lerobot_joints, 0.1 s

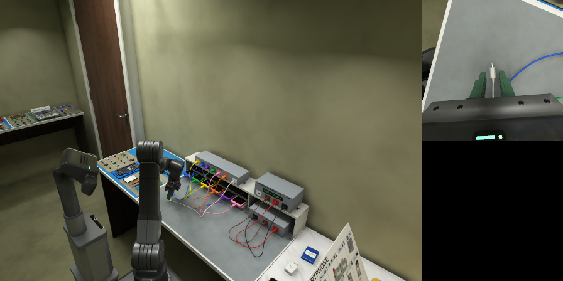R joints -43 32 88 17 57 -82, 415 324 39, -12 23 -97, 90 44 0, 24. Torso joints 324. Base. Camera -323 -737 1013, 65 63 -43, 70 -71 1
{"j1.pos": -43.1, "j2.pos": 32.1, "j3.pos": 88.0, "j4.pos": 17.2, "j5.pos": 56.7, "j6.pos": -82.1, "grip.pos": 22, "t1.pos": 324.2, "forward.pos": 0.0, "left.pos": 0.0, "turn_left.pos": 0.0}

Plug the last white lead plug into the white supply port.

{"j1.pos": -43.1, "j2.pos": 33.6, "j3.pos": 88.8, "j4.pos": 17.7, "j5.pos": 54.5, "j6.pos": -82.9, "grip.pos": 18, "t1.pos": 324.2, "forward.pos": 0.2, "left.pos": 0.0, "turn_left.pos": 0.0}
